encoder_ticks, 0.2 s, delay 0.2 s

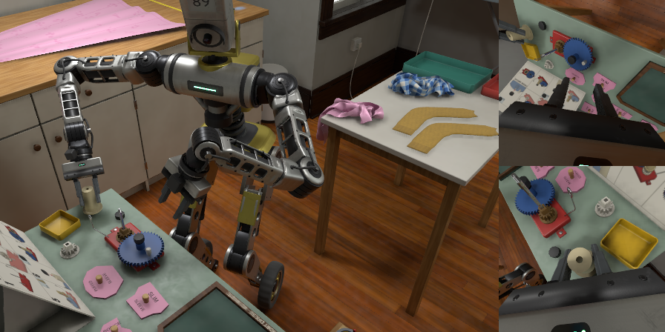R joints 57 80 -79 123 -108 33 3, 426 -238 66, 50 46 -74, 68 -74 0, 35. L joints 65 31 -43 100 78 -97 39, 488 92 206, 17 -44 -88, 32 87 -37, 46. Torso joints 341. Base. Camera 1176 589 931, -74 -31 -59, -39 92 0
2694,2959,1154,3444,815,2422,2080,35,2783,2406,1554,3181,2935,948,2495,46,341,0,0,2048

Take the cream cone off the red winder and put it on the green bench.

2693,2959,1153,3443,811,2420,2082,25,2871,2269,1402,3045,2879,888,2190,46,341,0,0,2048
